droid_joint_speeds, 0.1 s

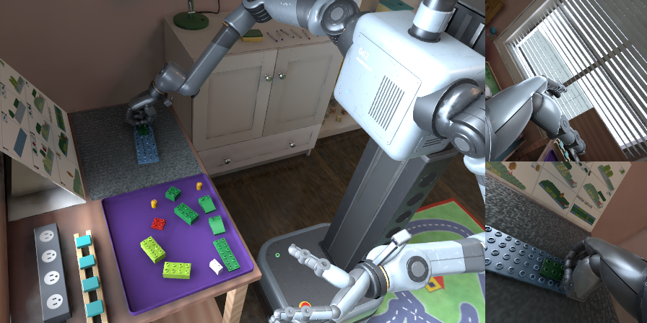R joints 42 78 -85 83 29 -22 87, 587 -485 10, 2 1 -100, 95 -32 2, 0, tips 18 41 102, 25 53 103, 6 44 69, -13 40 61. L joints -31 32 1 130 -24 -11 149, 495 323 296, 78 -62 3, -62 -78 8, 96, tips 17 13 122, 29 -106 123, 6 -107 125, -18 -107 121. Torso joints 646. Base. Camera 732 543 849, -34 -63 -70, -92 38 10

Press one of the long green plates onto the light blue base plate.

[0.01, 0.38, 0.16, 0.51, -0.09, -0.17, 0.09, 1.00, -0.005, -0.009, 0.007, 0.000, 0.014, 0.011, 0.000, 0.000, -0.009, 0.000, 0.000, 0.000, -0.08, -0.02, 0.06, 0.03, 0.01, 0.07, 0.01, 0.00, 0.000, 0.000, 0.000, 0.000, 0.000, 0.000, 0.000, 0.000, 0.000, 0.000, 0.000, 0.000, 0.001, 0.000, 0.000, 0.00]
